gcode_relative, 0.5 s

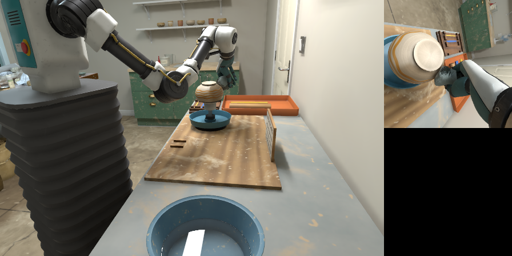R 546 -367 191, 19 -34 -92, 52 83 -20, 0, tips 15 47 121, 22 59 125, 4 56 125, -13 51 122, -28 54 109. Base. Camera -405 -890 412, 73 58 -36, 60 -80 -5

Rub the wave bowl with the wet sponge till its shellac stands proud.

G91 G1 X22.7 Y47.1 Z1.9 A-0.2 B0.3 C14.8 S0.0
M100 (base) -0.3 -0.3 0.0
